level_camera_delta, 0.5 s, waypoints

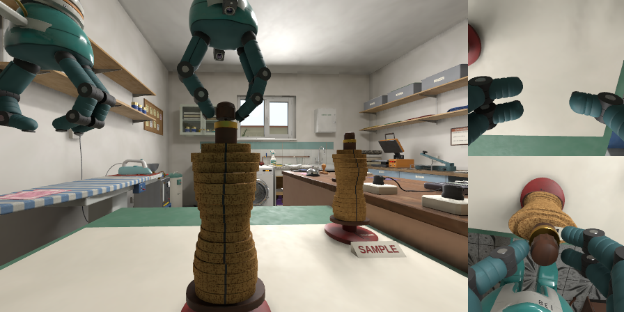R -10 -65 224, 3 100 2, 97 -3 24, 29, tips 0 -24 145, 12 22 147, -12 21 146. L -236 -30 213, -1 100 -1, -100 -1 -2, 38, tips 0 28 129, 12 -27 131, -12 -27 131. Base. Head -1 0. Camera 233, 0 0 100, 100 0 0

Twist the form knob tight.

R499497498495404499501t500500500i500501500m500501500 L500500500500500500499t500500500i500500500m500500500 B500500500 E500500
